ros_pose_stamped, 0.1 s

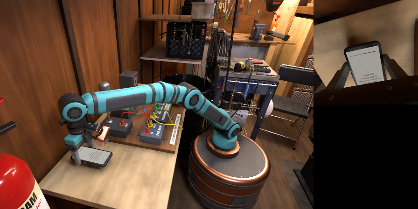R 417 929 41, 0 0 -100, 38 -93 0, 77. Camera -137 1185 596, 51 -70 -51, -80 -60 2
pose: {position: {x: 0.4174, y: 0.9293, z: 0.0411}, orientation: {x: -0.981, y: -0.193, z: 0.000, w: 0.000}}
gripper: {position: 0.0775}

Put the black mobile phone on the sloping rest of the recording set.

pose: {position: {x: 0.3793, y: 0.9055, z: 0.0998}, orientation: {x: -0.995, y: -0.102, z: -0.004, w: 0.002}}
gripper: {position: 0.0675}
